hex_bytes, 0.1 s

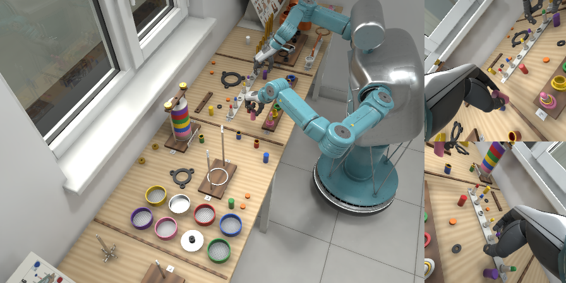R 183 1062 1321, 1 100 0, -98 1 -17, 25, tips 14 19 124, 15 75 126, 6 43 74. L 118 1044 1038, -1 100 0, 76 1 -65, 7, tips 15 -30 124, 15 -62 125, 7 -44 65. Base. Camera 1177, -4 76 64, 100 5 0

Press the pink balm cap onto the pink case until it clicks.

7718CE825800800800BC78008008008008008008008008009028777CF7FA802872FFF800800800800800800800800800800800800
